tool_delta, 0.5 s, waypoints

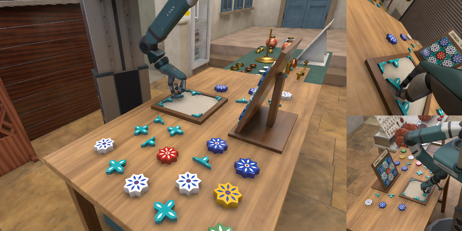R 5 366 826, -1 100 -10, 96 -2 -29, 0, tips 16 34 125, 16 53 126, 7 44 70. Base. Camera 392, -2 49 87, 100 4 0

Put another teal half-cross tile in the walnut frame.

R500500503500500500512t500492500i498515501m500500502 B500500500
